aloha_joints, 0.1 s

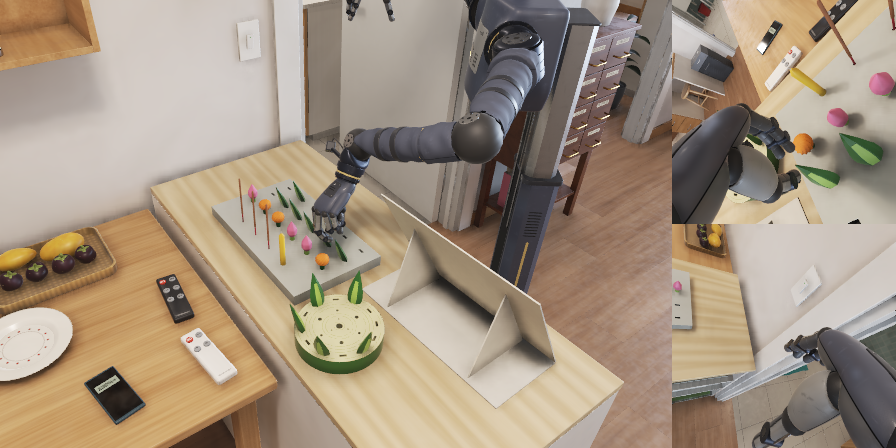R joints 145 56 -112 136 92 -78 78, 402 -180 455, 0 0 -100, 100 0 0, 96, tips 15 -12 123, 21 106 124, 4 106 125, -13 107 122, -28 104 102. L joints 75 70 -102 110 42 -75 90, 469 412 125, -19 7 -98, -77 -63 10, 20, tips 15 -29 125, 23 -64 125, 6 -65 126, -10 -41 66, -21 -39 59. Torso joints 822. Base. Camera 412 1485 959, 4 -80 -60, -100 -6 2
[1.305, 1.215, -1.781, 1.919, 0.732, -1.311, 1.573, 0.21, 0.015, -0.029, 0.125, 0.023, -0.064, 0.125, 0.006, -0.065, 0.126, -0.010, -0.041, 0.066, -0.021, -0.039, 0.059, 2.524, 0.976, -1.955, 2.370, 1.600, -1.361, 1.358, 1.00, 0.015, -0.012, 0.123, 0.021, 0.106, 0.124, 0.004, 0.106, 0.125, -0.013, 0.107, 0.122, -0.028, 0.104, 0.102, 0.822, 0.000, 0.000, 0.000]

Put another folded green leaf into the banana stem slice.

[1.299, 1.212, -1.783, 1.916, 0.728, -1.307, 1.578, 0.20, 0.015, -0.030, 0.125, 0.023, -0.064, 0.125, 0.006, -0.065, 0.126, -0.010, -0.041, 0.066, -0.021, -0.039, 0.059, 2.524, 0.975, -1.955, 2.370, 1.600, -1.361, 1.358, 1.00, 0.015, -0.012, 0.123, 0.021, 0.106, 0.124, 0.004, 0.106, 0.125, -0.013, 0.107, 0.122, -0.028, 0.104, 0.102, 0.822, 0.000, 0.000, 0.000]
